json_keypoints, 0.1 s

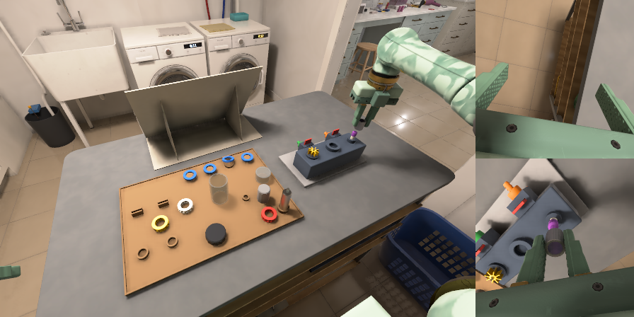R 496 -612 154, 0 0 -100, -50 -86 0, 23. L 476 363 80, 42 0 -91, 0 -100 0, 110. Base. Head -25 44. Camera 161 -35 526, 65 -30 -70, -42 -91 0
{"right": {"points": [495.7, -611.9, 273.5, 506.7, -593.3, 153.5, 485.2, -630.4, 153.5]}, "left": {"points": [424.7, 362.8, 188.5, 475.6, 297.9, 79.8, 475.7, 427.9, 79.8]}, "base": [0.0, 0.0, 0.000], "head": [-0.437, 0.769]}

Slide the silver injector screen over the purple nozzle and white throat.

{"right": {"points": [498.4, -612.6, 268.7, 507.5, -596.8, 148.9, 490.1, -627.2, 148.6]}, "left": {"points": [424.6, 363.0, 188.4, 475.5, 298.0, 79.8, 475.6, 428.0, 79.8]}, "base": [0.0, 0.1, 0.000]}
